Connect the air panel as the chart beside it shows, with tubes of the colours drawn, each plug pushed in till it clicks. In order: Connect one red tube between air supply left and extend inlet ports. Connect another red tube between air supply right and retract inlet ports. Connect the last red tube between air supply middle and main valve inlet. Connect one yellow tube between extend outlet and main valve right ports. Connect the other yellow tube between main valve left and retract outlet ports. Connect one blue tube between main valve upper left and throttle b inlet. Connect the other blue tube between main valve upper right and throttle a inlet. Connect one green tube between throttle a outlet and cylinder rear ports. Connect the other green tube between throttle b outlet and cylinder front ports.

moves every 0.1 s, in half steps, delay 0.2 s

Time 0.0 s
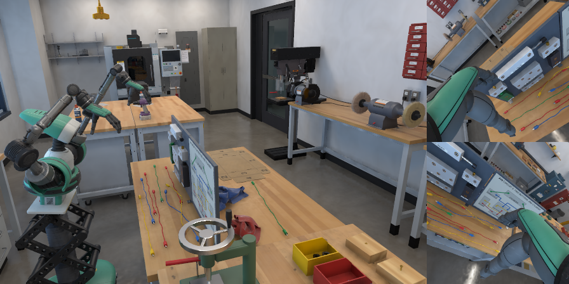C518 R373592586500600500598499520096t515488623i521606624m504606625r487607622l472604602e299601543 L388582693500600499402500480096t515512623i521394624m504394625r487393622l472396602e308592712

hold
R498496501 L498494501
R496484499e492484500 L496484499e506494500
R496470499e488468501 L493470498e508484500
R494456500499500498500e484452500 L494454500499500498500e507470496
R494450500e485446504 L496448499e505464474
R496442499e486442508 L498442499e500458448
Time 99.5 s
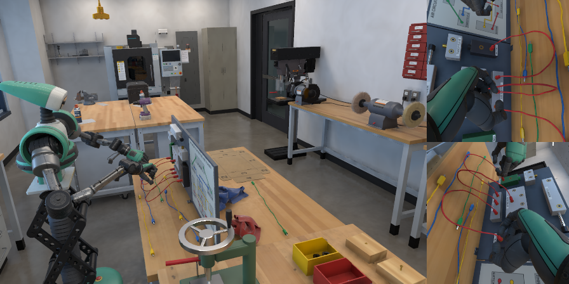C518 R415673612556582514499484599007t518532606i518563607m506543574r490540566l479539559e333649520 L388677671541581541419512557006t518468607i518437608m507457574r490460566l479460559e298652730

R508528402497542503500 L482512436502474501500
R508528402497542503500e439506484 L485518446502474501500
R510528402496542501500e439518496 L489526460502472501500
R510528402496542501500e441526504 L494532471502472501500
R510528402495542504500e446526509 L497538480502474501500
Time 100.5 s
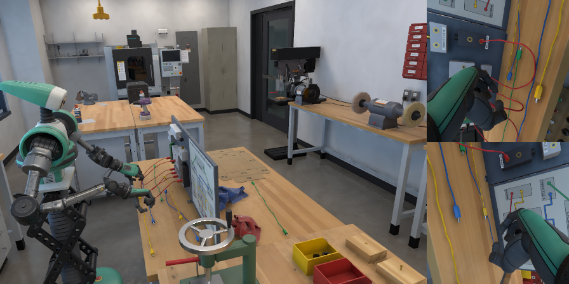C518 R418688558545584470567490573007t518532606i518563607m506543574r490540566l479539559e307653516 L382691652514580558401507513006t518468607i518437608m507457574r490460566l479460559e310665701

R516538408497542503500 L508548485502474501500e514506453
R520544416497542503500 L509548481502474501500
R525550425497540503500 L509540479502476501500
R527554432497536503500 L507534481501480502500
R523548450496530501500 L506524484500486500500
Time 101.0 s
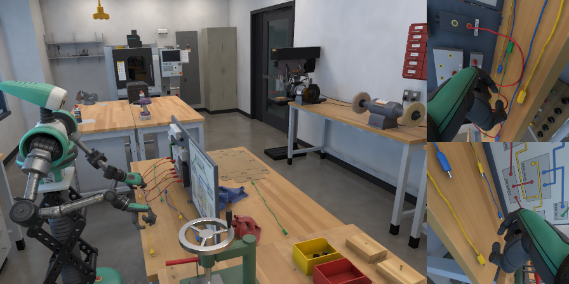C518 R421696537531584456587493548007t518532606i518563607m506543574r490540566l479539559e305661523 L383701649500579561400506492006t518468607i518437608m507457574r490460566l479460559e313667688

R517536464496522501500 L505516488500490500500
R510518483498512501500 L503508495500494500500
R503506495
hold
hold
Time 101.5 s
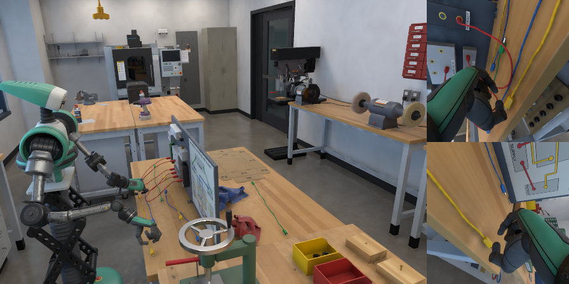C518 R425705526520584449595495530007t518532606i518563607m506543574r490540566l479539559e309665528 L384706646493579561402505482006t518468607i518437608m507457574r490460566l479460559e314667682

hold
R499514504500498500500 L498514499
R498528509 L497528497e504498499
R498534509500498500500 L497534497e508496500
R500530506t500502500i500498500 L499528498t500498500i500503500e509494502
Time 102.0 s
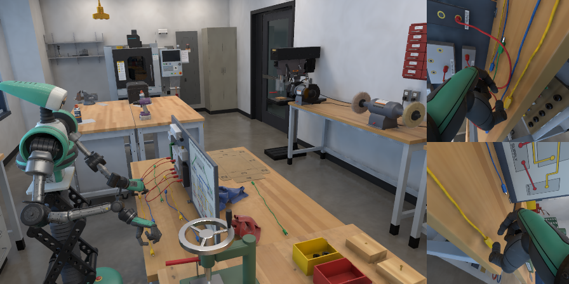C518 R424709527521584449595495531007t518532606i518563607m506543574r490540566l479539559e309666529 L384710646493579561402505482006t518468607i518437608m507457574r490460566l479460559e314667682

R499526502t500505500i500495500 L500526500t500496500i501505500e506496500
R498522501 L500522500e506494500
Ri501495500 Lt500497500i501505500e506496500
R500504500i501495500 Li500505500
Ri500495500 Lt500498500i500505500
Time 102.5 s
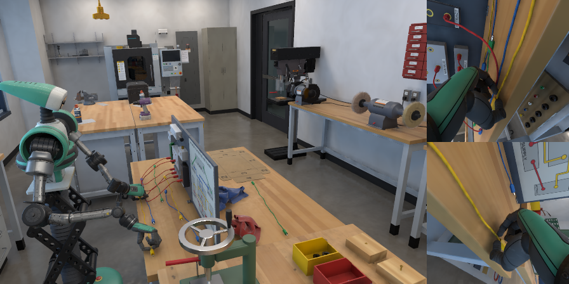C518 R424714528521584450595495531000t517536606i518558608m506543574r490540566l479539559e309667531 L384714646493579561402506482001t517465607i518441608m507457574r490460566l479460559e316666682

Rt500501500i500495500 L501504502i501505500
Rt500502500i500495500 Lt501497500i501505500
Rt500503500
Rt500504500i501495499 Lt500499500i500505499
Rt500505500i501495499 Lt500501500i500505499
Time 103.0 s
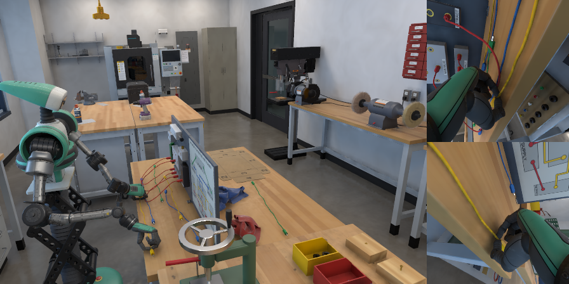C518 R424713528521584450595494531000t517537607i519553608m506543574r490540566l479539559e309667531 L384714646493579561402506482000t517462607i519446608m507457574r490460566l479460559e316666682

hold
Rt500503498i500497498 L498504501i501505499
R499496498t501506496i501494496m500500498r500500498l500500498 L498496501t500498499i500502499
R499486498t501509494i502491494m500500497r500500497 L498486499t501494497i501505497m500500499r500500498l500500499
R500472500m500500497l501500497 L499474498t501491496i502507496m500500497r500500497l500500497
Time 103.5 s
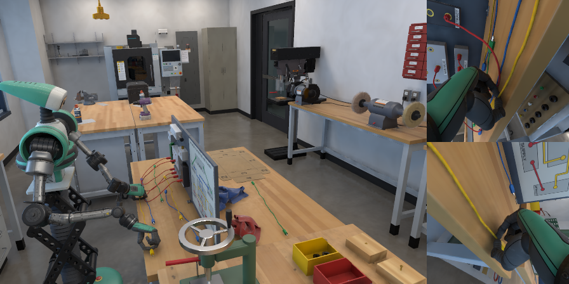C518 R424713528521584450595495531000t518539607i519553608m506543574r490540566l479539559e309667531 L384714646493579561402505482000t518464607i519449609m507457574r490460566l479460559e316666682

R499464502t500506497i501494497m500500497r500500497 L501464496t500494497i501504497
R496456507t500504498i501496498m500500497r500500497l501501498 L501456496t500495498m500500497r500500497
R496454509m500500497l500500498 L502454491m500500497r500500497l501499498e519484503
R498468507i501496498m500500497r500500497l500500498 L502468493m500500497l501499498e519486503
Rm500500497l500500498 L501486498m500500497r500500497l500499498
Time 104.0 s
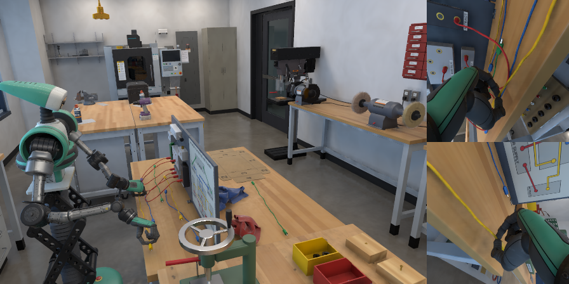C518 R424704529521584450595495531000t518539607i519552608m506544569r490540561l479540555e309665528 L384706644493579561402505482000t518463606i519448608m507456570r490460562l479460556e318664683

Rr500501498 Lm500500497r500499498l500500498
Rm500501498l500501499 Lr500499498l500500498
Lm500499498
Rr500501499 Lr500499499
hold
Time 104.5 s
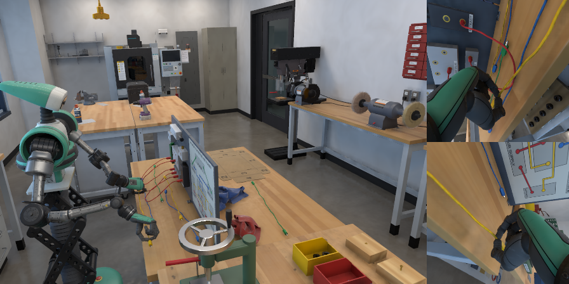C518 R424703529521584450595495531000t518539607i520552608m506544565r490541559l479540553e309665528 L384704644493579561402505482000t518463606i519448608m507456566r490459559l479459553e319663683

hold
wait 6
R474492495 L481494491500506500500
R449482489 L464484481501514502500
R438460492 L458460474502524501500
R444436501t501505497i501495497 L468434474502530499500
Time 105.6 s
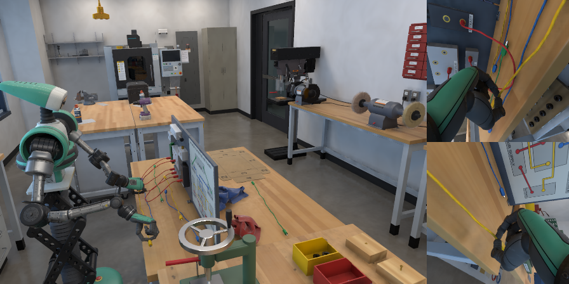C518 R421702529521584450595495531000t518539607i520552608m506545565r490542558l479541553e304664527 L382703643495579561401505485000t518463606i519448608m507455565r490458558l479459553e318664685

R464414520t501506497i501494497m500500499r499501499l500501499 L485414483502536499500
R484408540500498500500t501507496i501494496m500500498r499501498 L502408499502538501500r500499499e521472544
R501420562499486502500t501508496i501493496l500501498 L514424521503536503500t500494497i501505497m500500499l500499499e515470556
R505440579499472502500i501492495 L517446539502530501500i501506496r499499498e504474567
R506460596499462502500t501509495 L518466557501528502500i501506497m500500498
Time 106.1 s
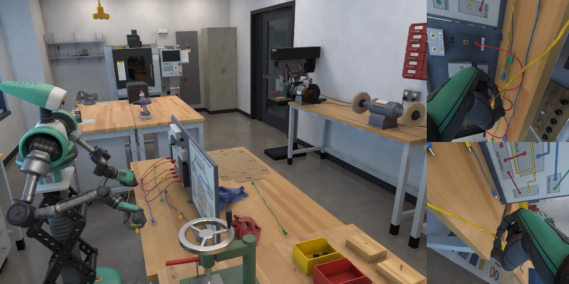C518 R411684533523584450594494533000t518539607i520552608m506545564r490542557l478541552e301661523 L378685639513578562401505514000t518463606i519448608m507455565r490458558l479459552e321659694

R507470606501460502500t500507496i499493496r500501499 L519472569501528502500t500496498i501504498m500500499
R508474612501460502500i502494497 L519476578502528501500
R511474613501460502500i502493496 L522478579502526499500t500495497i501505497
R510476611498458501500t501508495i501492495 L522482579502526499500t501494497i501506496
R510474611500458500500 L522480579501528502500t500495497i500505497
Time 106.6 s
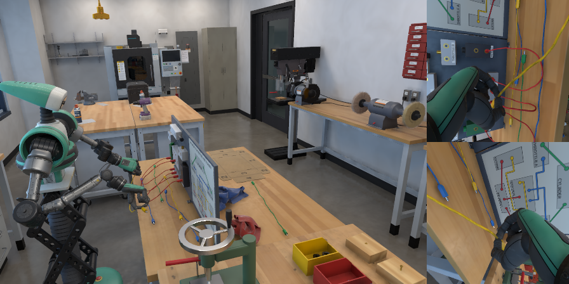C518 R414675559536584458579497561000t518539606i521551608m506545563r490543556l478542551e312657520 L384677655527577558408503538000t518463607i520448608m507455563r489457557l478458551e315653716

R510474611501458502500i497494496 L522480579502528501500t500494497i500506496e450452580
R510474611501460502500 L522478579502528501500t500493497i501507496e448446575
R512476611501460502500t501508496i500493496 L522480579501528502500t501492496
R512476611502458501500 L520480580501528502500t500493496m500500499l500500499
R512476611502458501500 L520480580501528502500t500492496
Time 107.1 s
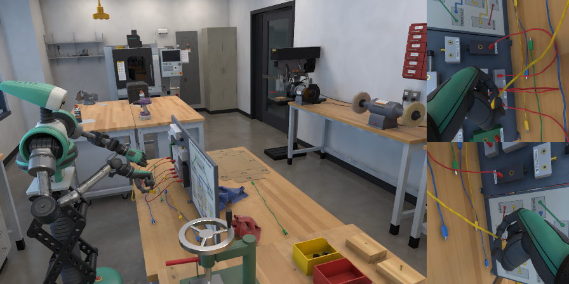C518 R417669587547584472554499584000t518540606i520551607m506545563r490543556l478542551e331654523 L390672674539577551419502559000t518462606i520448608m507455563r489457557l478458551e303642735

R513474613501458502500 L522478579502528499500i500508495
R513474613500460500500e570508572 L522480579500528500500
R513474613500460500500e565506577 L522480579501528502500
R511476613501458502500e560500581 L519482578501528502500
R512474611501458502500e558490582 L521480575501528502500
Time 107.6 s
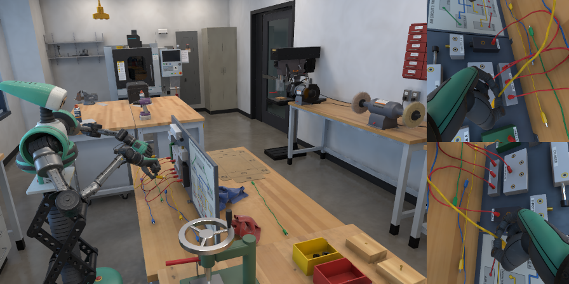C518 R421663615552584489521500598000t518540606i521551608m506545563r490543556l478542551e348655538 L396667693550577541436501577000t518462606i519448608m507455562r489457556l478458551e291630746

R510478605501462502500 L518484572501526502500
R508482597501466502500 L517486568500522500500
R506486590500470500500 L516488564500518500500
R505488586502472499500 L515488560500514500500t500494497i501506496r500499499
R505490584502472499500 L514490558501512502500t500496498i501504498m500500501
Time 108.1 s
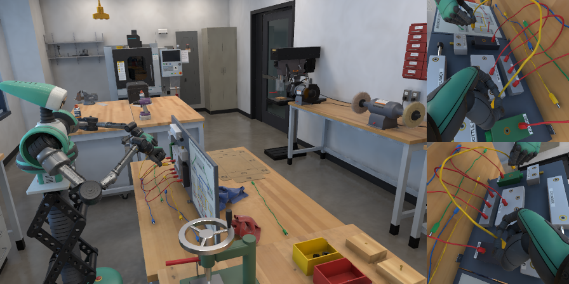C518 R424658642551586506488501599000t518540606i521551608m506545563r490543556l478542551e361652558 L402663712557576530453501588000t518462606i519448608m507455562r489457556l478458551e286623748

R506490581500472500500 L512492557502512501500r500500501l501500501
R505490569500476500500 L511492549502512499500m500500502
R505492555501482502500 L508494537500510500500l501500502
R502496531500490500500 L503496520
Rt500506497i499495497m500501499 Lm500500501r500501501
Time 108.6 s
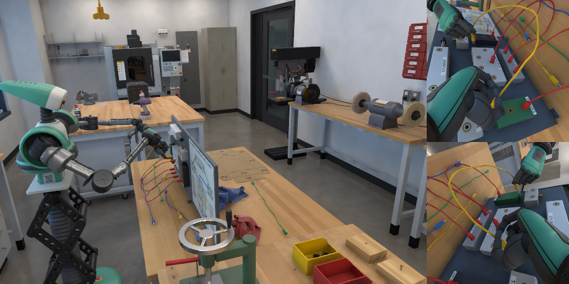C518 R425656662549586517466500594000t518540606i521551608m506545563r490543556l478542551e367646573 L406661726560576524462500593000t518462606i520448608m507455564r490457557l478458551e288623748

Rt500503498i499497498
Rm500500501r500499501l501500501 L499498498
hold
Rm500499502r500499502
Rl500499501
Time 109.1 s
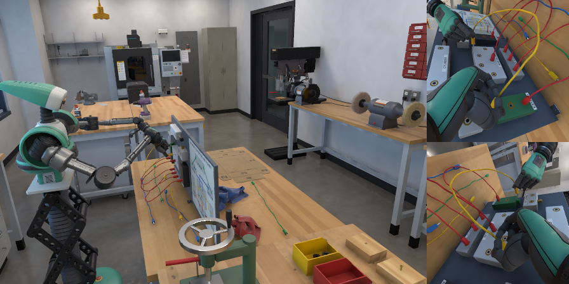C518 R426656665548586518463500593000t517539606i519551608m506545563r490543556l478542551e368645575 L406660727560577524464500593000t518462606i520448608m507455565r490458558l478458552e288623748

Rm500500501
hold
R500508500500502500500 L500508500
R501526502502510499500 L502528501
R501546502502516499500 L503548503501500502500
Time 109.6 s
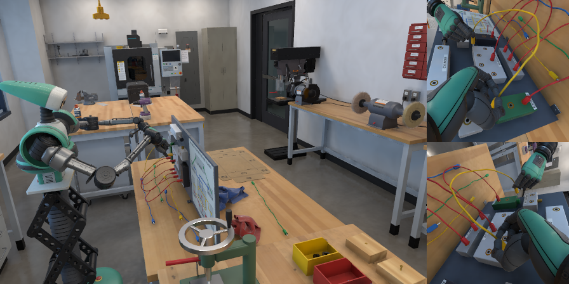C518 R426656665548586518464500593000t517539606i519551608m506544565r490542558l478541552e368646574 L406660727560577524463500593000t518462606i520448608m507455565r490458558l478458552e288623748

R501558502502520499500 L505558503
R502554501501518498500 L505552503499498502500
R502540501499514498500 L505540503
R505522503499508498500 L505522503
R507510504 L507510502
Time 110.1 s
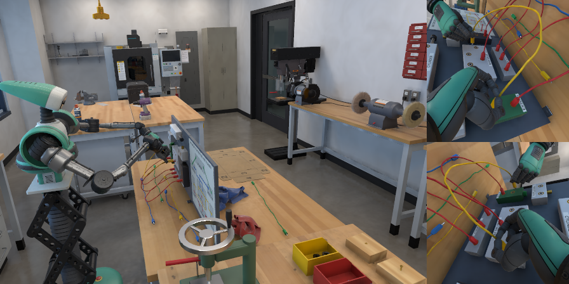C518 R426668665551585512477500597000t517539606i519551608m506544565r490542558l478541552e363652573 L407672728558578524463500593000t518462606i520448608m507455565r490458558l478458553e290627747

R509504504 L511502503e512496499
R513500503 L514498505
R516498504 L514498506
R516498504 L514498505
R512498505 L514498505
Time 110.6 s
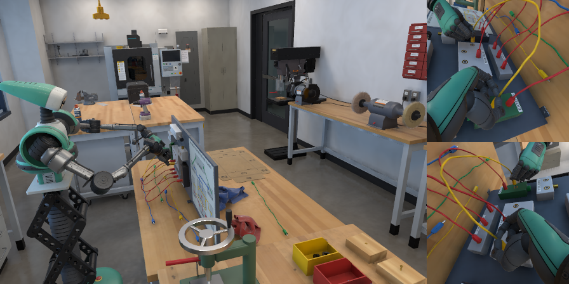C518 R429670666552585511479500598000t517539606i519551608m506544565r490542558l478541552e364651575 L409674729558578524463500593000t518462606i520448608m507455565r490458558l478458553e292627746

Rt501504498i501496498 Lt500495498i500505497r500499499
Rt501505498i501495498 Lt500494497i500506496m500500499l500500499
Rt501506497i501495497m500500499r500501499l500501499 Lt500493497m500500498r500499498
Rt501507497i501494497r500501498 Lt501492497i502507496
Rt501508496i501493496 Lt501491496i502508495
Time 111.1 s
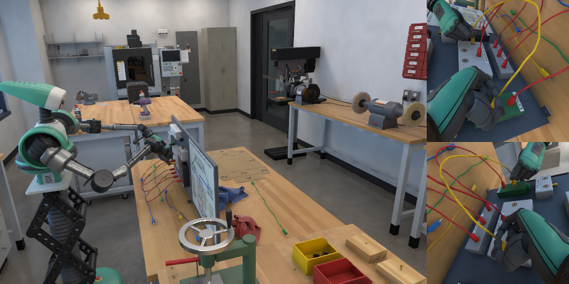C518 R430669666552585511479500598000t518539606i520551607m506545565r490542558l478541552e364650576 L410674729558578524463500593000t518462606i519449608m507455565r490457557l478458552e293628745

R511502501t502512494i502489493 L510502506t501487493i502512492
R513504503t502514492i502488491 L512504505t500487492i500512491
R518504503i502488492m500501499 L519504507
R521506502 L521504509
R522506504 L524500510i502513492l500500499
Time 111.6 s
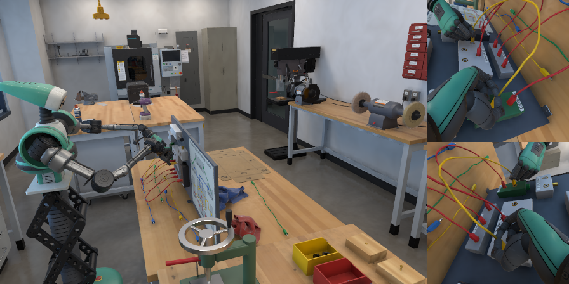C518 R431670667552585511479500598000t518540605i519550607m506544564r490543556l478542551e365650576 L411675729558578524463500593000t518461605i520449607m507455563r490457556l478458551e295628745

R526506505 L526502511
R531508506 L531504514
R533508507 L533506516
R535508507 L535504515
R531508508 L538504517t501486494i502512493
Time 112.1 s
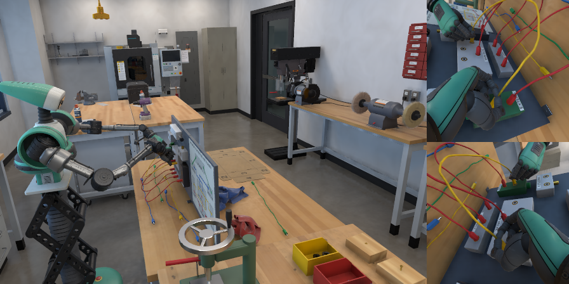C518 R432670667552585511479500598000t518540605i520550606m506545563r490543556l478542551e365649578 L412675730558578523463500593000t518462605i520449606m507455563r490457556l478459551e297629744

R533508505
L531506516
R526508503 L525506514
R515506502 L517502510
R504504499 L507500504
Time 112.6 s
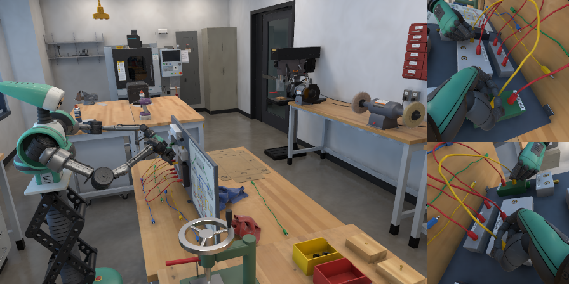C518 R433670667552585512479500598000t519539605i520550606m506545563r490543556l478542551e365649579 L413675730559578524463500593000t518462604i520449606m507455563r490457556l478459551e298629743

R495500497 L498498501500500500500
R491500496 L496498499
R491498496 L493496498
Rt501511494i502490494
hold
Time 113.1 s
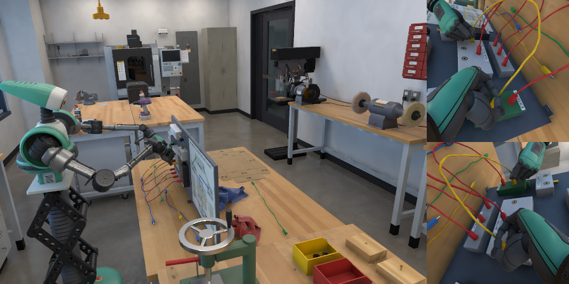C518 R432670667552585511479500598000t518540606i519551607m506545563r490543556l478542551e365650576 L412675730559577524463500593000t518461606i519449608m507455563r490457556l478459551e295628745

Rt501513493i502489493 Lt501489494i502511493m500499499r500500499
Rt502514492i503487492 Lt501491495i502509494
Ri503487491 Lt501489494i502511493
Rt502514491 Lt501488493i502512492
Lt502487492i503513491
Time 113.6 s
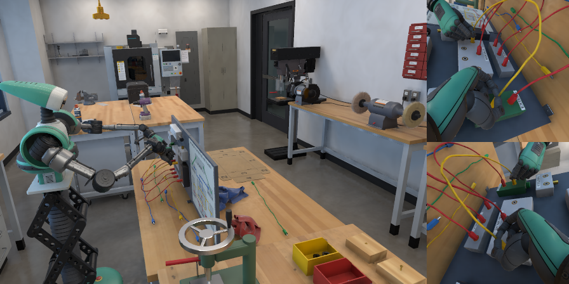C518 R432670667552585511479500598000t518540606i519551608m506545563r490543556l478542551e365650576 L412674730558578524463500593000t518461606i520449608m507454562r490457556l478459550e294628745

Lt502486492
Rt501511493i502490493m500499501r500500501 Lt501489493i502510492m500501502r500500501l500500501
R496500499t500502497i500500497m500499505r500500503l501498503 L498498499t501498497i501500497m500501505r500501504l501501503
R498500501t500493500i499509499m500499506r500498508l501499505 L500498500t500506500i499491499m500502509r500502508l501502507
Rt500491501i498512500m500499509r500498505l501498507 Lt500508501i498489500m499501509r500502505l501502505
R491486498t500490501i498511500r500499503 L492482494t500509501i498489500m499500507r500500502
R487472497i499505501m500500505r500500502 L481462493t500505500i499495500m500500503r500500502l500500502
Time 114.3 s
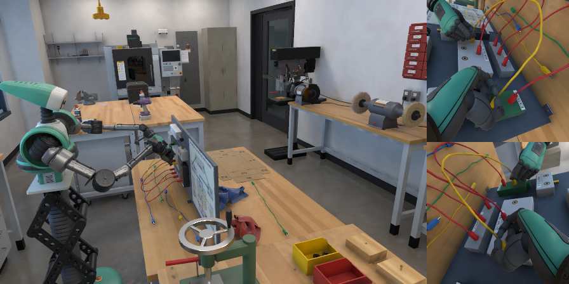C518 R432670667551585511479500598001t517535606i518558607m507544569r490541562l479540556e365650576 L412674730558578523463500593001t517465606i519442607m507457570r490459562l478461556e295628745

R482464495500504500500t500499500r500500502l500500502 L478458489500492500500t500501500i500499500m500500502
R479466493500508500500i500499500r500500502 L478468489500480500500
R477476492499516498500i500499500r500500502 L480482489500470500500r500500502l501500502
R479486493499522498500 L483488490500464500500
R481494493499528498500r500499501 L485492490500460500500
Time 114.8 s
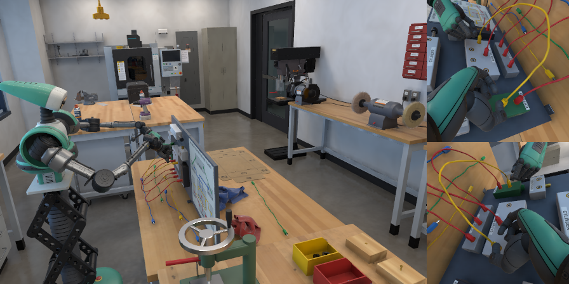C518 R428663665553585508484500599008t517531607i518563608m507544574r490541565l478539560e365650574 L407667728555578530453500588007t517469607i518437608m506457574r490459564l478461558e289624748

R481498493499530496500 L485494490498460501500r500501501
R481500493499532496500 L484496488498460499500
R479500493499532496500 L483496490499458498500
R479500493499530498500 L483494490499458498500e506502498
R481498493499530496500 L485492492499458498500
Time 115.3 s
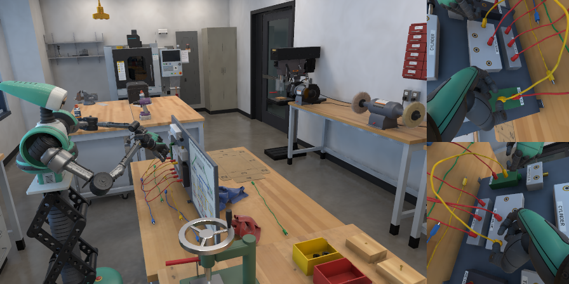C518 R423662663555583493511501599007t517531607i518563608m507544574r490540566l478539560e362653574 L403666726542578546426500567007t517469607i518437608m506457574r490460566l479461559e287624748

R483498492499530496500 L485492492498458501500
R483498492499532496500 L485494492498458501500
R483498492499532498500 L486494494500460500500
R484496494499530496500 L486494494500460500500
R481494491499530496500e498500517 L481490497500460500500
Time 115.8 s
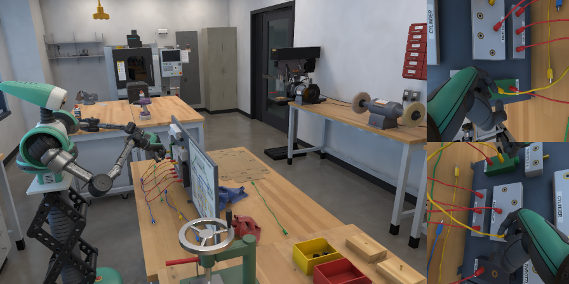C518 R419662661553582478537501593007t517531607i518563608m507544574r490540566l478539560e360656577 L398664724524578557407500538007t517469607i518437608m506457574r490460566l479461559e291626747

R474492489499530496500e507490510 L474486497500458500500
R471484485499532496500e509486510 L471480500500460500500
R470480483497530497500 L470476504498460501500
R473488485498526499500 L471482508498462501500
R478506487499520498500 L474494509500464500500
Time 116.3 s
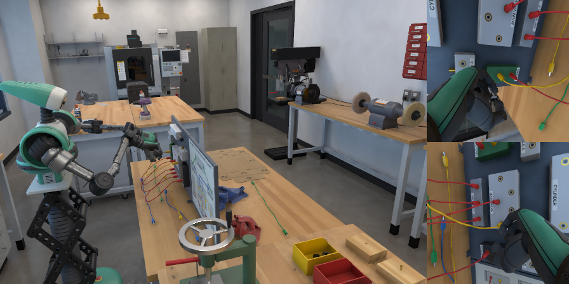C518 R411658657548580463562500579007t517531607i518563608m507544574r490540566l478539560e360655580 L391660725500579561400500500007t517469607i518437608m506457574r490460566l479461559e296627744

R487522491500512500500 L481514507500474500500
R496530495500506500500 L491532505
R501524498 L497532503
R500512500
hold
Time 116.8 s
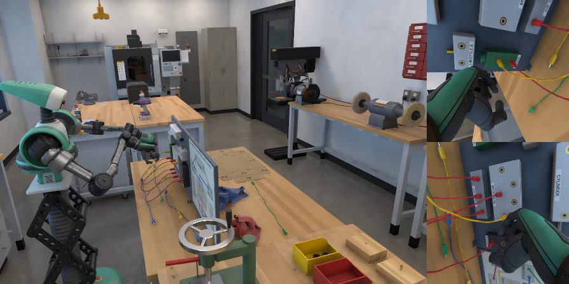C518 R409663655545579459568500573007t517531607i518563608m507544574r490540566l478539560e358657581 L387664726491579561401500485007t517469607i518437608m506457574r490460566l479461559e298630743

L498500501
hold
L500500500 B500498500
B500492500
B500481500
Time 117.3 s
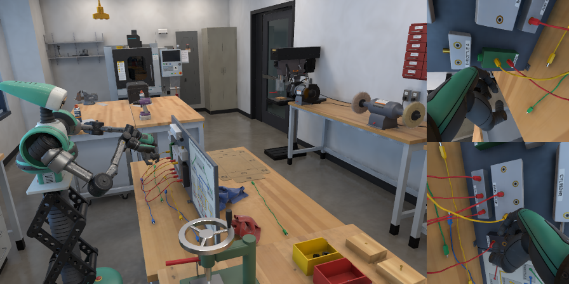C518 R409663655545579459568500573007t517531607i518563608m507544574r490540566l478539560e358657580 L387665726491579561401500485007t517469607i518437608m506457574r490460566l479461559e298630743

B500468500
B500457500
L505496486502500501500 B500449500
B499443500
B499440500
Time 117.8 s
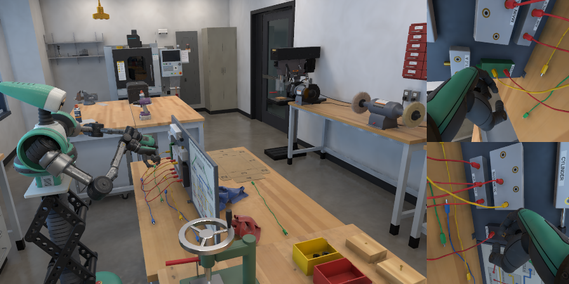C518 R414663639545579459568500573007t517531607i518563608m507544574r490540566l478539560e363657565 L392665711491579561401500485007t517469607i518437608m506457574r490460566l479461559e303630727

B499441500
B500444500
B500450500
B500458500
B500470499
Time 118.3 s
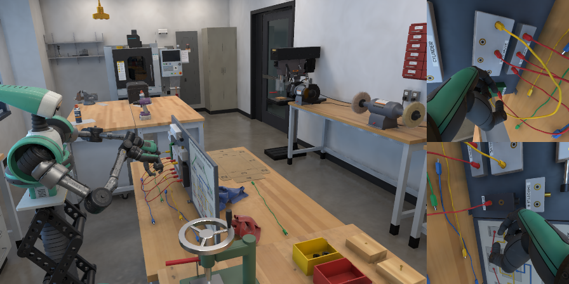C518 R422663611545579459568500573007t517531607i518563608m507544574r490540566l478539560e371657537 L400665682491579561401500485007t517469607i518437608m506457574r490460566l479461559e311630700

B500482499
hold
hold
hold
L499500502
